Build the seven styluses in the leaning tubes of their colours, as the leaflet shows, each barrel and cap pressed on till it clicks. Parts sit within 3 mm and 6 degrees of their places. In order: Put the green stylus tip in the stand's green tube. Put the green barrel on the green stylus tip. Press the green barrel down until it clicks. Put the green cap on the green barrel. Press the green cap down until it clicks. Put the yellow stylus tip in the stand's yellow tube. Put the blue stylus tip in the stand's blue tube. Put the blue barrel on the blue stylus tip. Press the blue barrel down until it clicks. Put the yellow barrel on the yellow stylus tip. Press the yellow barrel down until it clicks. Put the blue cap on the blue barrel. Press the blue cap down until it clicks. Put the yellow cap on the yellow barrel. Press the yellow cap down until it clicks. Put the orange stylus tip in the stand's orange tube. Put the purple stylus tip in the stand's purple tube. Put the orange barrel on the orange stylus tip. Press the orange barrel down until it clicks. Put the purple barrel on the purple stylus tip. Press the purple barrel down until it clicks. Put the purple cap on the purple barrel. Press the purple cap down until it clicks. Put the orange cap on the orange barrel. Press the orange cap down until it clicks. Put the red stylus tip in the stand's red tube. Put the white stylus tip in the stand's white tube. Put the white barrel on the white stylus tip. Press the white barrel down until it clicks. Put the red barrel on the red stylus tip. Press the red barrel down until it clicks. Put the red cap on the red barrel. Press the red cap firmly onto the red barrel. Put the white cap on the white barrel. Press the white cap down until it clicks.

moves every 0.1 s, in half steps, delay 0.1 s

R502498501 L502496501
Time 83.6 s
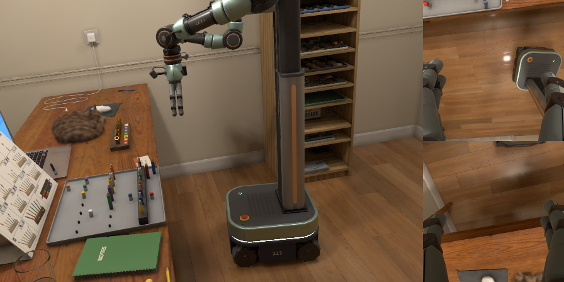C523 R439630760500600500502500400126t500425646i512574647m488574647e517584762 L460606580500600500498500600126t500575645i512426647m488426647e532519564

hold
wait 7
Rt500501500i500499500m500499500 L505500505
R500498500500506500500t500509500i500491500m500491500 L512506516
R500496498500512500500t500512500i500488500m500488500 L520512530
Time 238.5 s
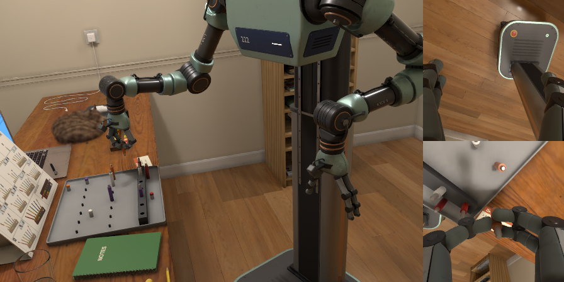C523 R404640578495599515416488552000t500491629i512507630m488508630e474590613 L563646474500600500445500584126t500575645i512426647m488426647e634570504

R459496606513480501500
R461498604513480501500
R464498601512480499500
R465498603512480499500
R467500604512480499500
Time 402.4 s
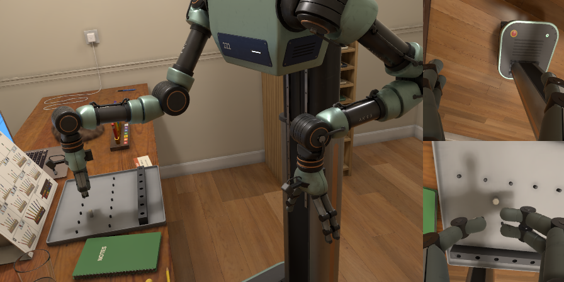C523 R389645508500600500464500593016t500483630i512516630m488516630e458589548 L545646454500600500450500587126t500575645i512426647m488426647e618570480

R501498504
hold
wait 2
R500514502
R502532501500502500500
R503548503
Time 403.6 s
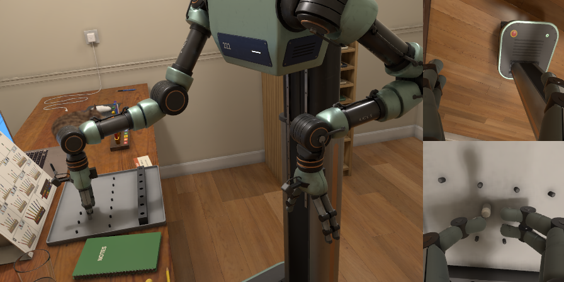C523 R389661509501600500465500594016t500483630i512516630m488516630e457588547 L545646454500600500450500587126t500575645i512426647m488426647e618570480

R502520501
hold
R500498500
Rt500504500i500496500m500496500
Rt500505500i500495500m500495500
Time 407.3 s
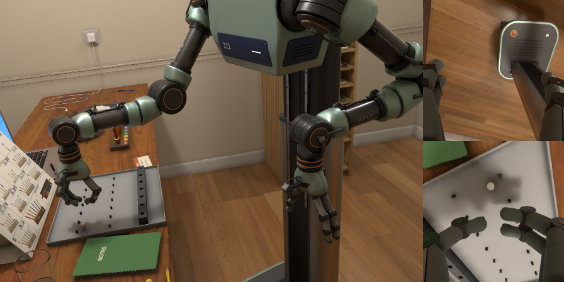C523 R389649500501600500401501513015t500483629i512516631m488516631e456586541 L545646454500600500450500587126t500575645i512426647m488426647e618570480

R502488483498464500500
R502486483498464500500
R500486484500466500500
R500488484500466500500
R501492485500474500500
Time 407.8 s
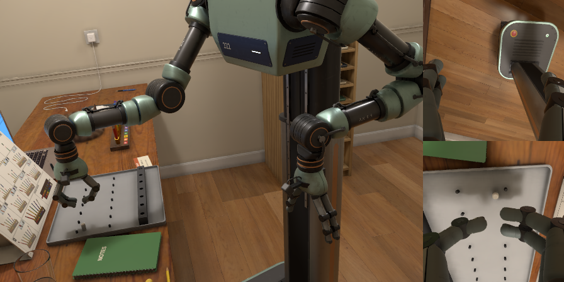C523 R389646495500600500402500479015t500483629i512516631m488516631e455584538 L545646454500600500450500587126t500575645i512426647m488426647e618570480

R502494489500484500500
R501496496500492500500
hold
hold
R500512502
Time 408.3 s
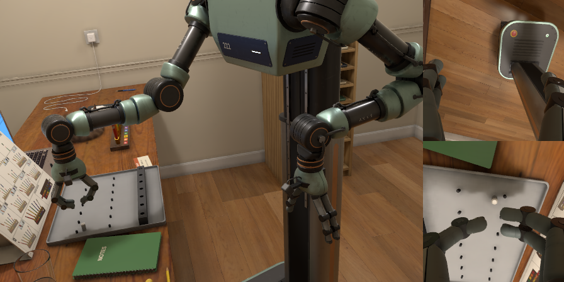C523 R389645492500600500406501465015t500483629i512516631m488516631e455582536 L545646454500600500450500587126t500575645i512426647m488426647e618570480

R502528501
R502542501
R502552501
R503556503
R502552501
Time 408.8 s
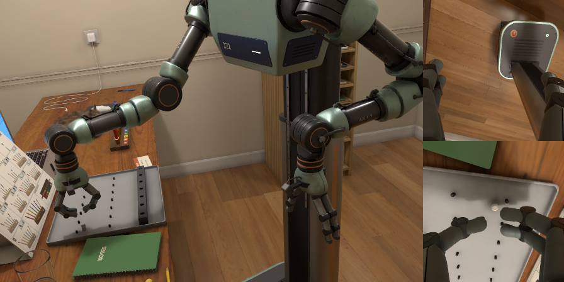C523 R389654492501600500406501465015t500483629i512516631m488516631e453581536 L545646454500600500450500587126t500575645i512426647m488426647e618570480

R500542502
R500532502
R502518501
hold
hold
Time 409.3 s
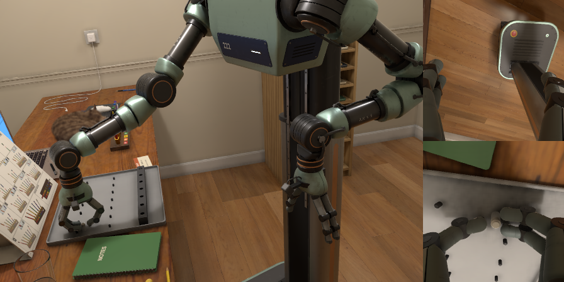C523 R389665492501600500406501465015t500483629i512516631m488516631e450578535 L545646454500600500450500587126t500575645i512426647m488426647e618570480

Rt500506500i500495500m500495500
hold
Rt500506500i500495500m500495500
Rt500504500i500495500m500495500
Rt500503500i500495500m500495500
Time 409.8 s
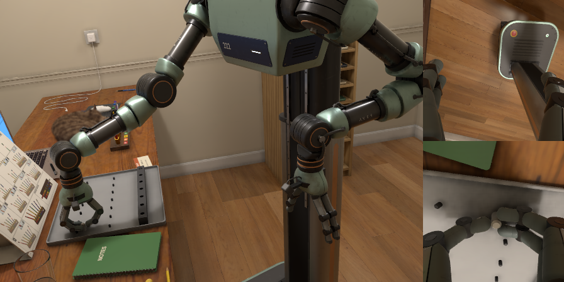C523 R389665492500600500406500465006t500489630i512512631m488512631e450578535 L545646454500600500450500587126t500575645i512426647m488426647e618570480

Rt500498500i500494500m500495500
Rt500499499i500499499m500499499
Rt500502498i500498498m500499498
Rt500505497m500499498
Rt500505497i500498498
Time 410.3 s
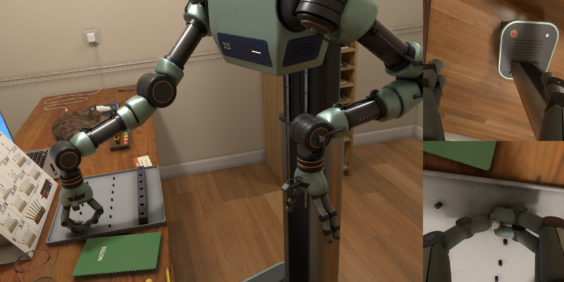C523 R389665492500600500406500465003t500488629i512508631m488508631e450578535 L545646454500600500450500587126t500575645i512426647m488426647e618570480

Ri500497498m500497499
Ri500496498
Rt500503499
hold
hold
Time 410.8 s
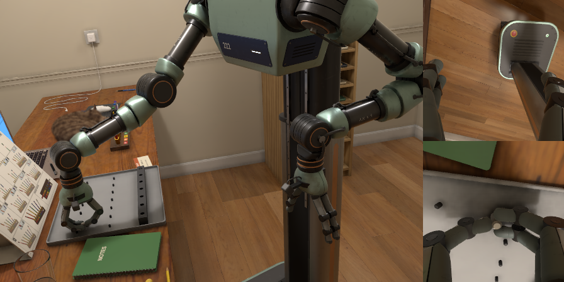C523 R389665492500600500406500465000t500491628i512508630m488507630e450578535 L545646454500600500450500587126t500575645i512426647m488426647e618570480

R500484502
R501468504
R501452514496498501500
R501438529494496499500
R500432551491494498500
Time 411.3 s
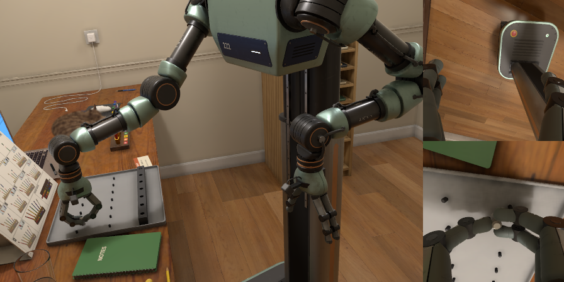C523 R389659493500600499406500465000t500491629i512508630m488507630e453582537 L545646454500600500450500587126t500575645i512426647m488426647e618570480

R498436570491494498500
R498442579489492498500
R499444582489492498500
R500452578491494498500
R499458574491494498500
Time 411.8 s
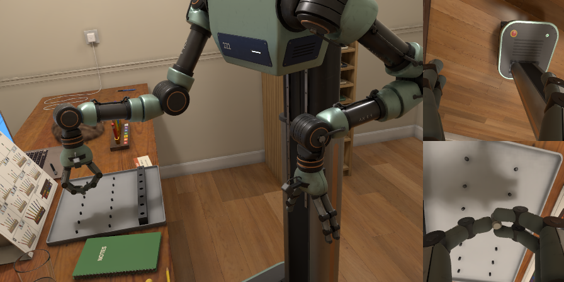C523 R389643510501600490409497459000t500491629i512508630m488507630e458591554 L545646454500600500450500587126t500575645i512426647m488426647e618570480

R499470556
R500482535498498499500
R502492518
R501496506
hold
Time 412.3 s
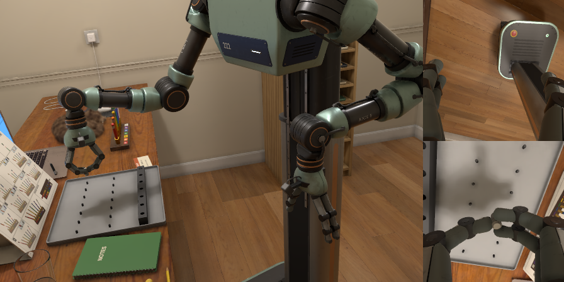C523 R388636523503599486410496456000t500491629i512508630m488507630e456592568 L545646454500600500450500587126t500575645i512426647m488426647e618570480

hold
B500499500
B499495500
B496486499
B494476498
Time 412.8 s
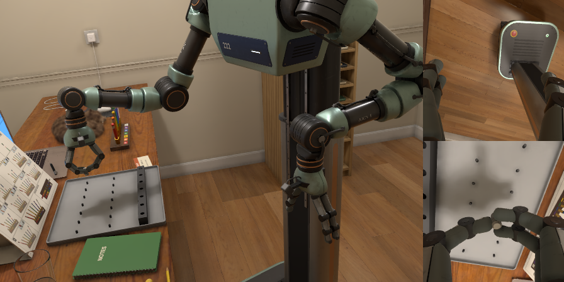C523 R388636524503599486410496456000t500491629i512508630m488507630e456592568 L545646454500600500450500587126t500575645i512426647m488426647e618570481

R500500510498500500500 B491467498
R498500511 B489458498
B487450497
B486445496
B484440496
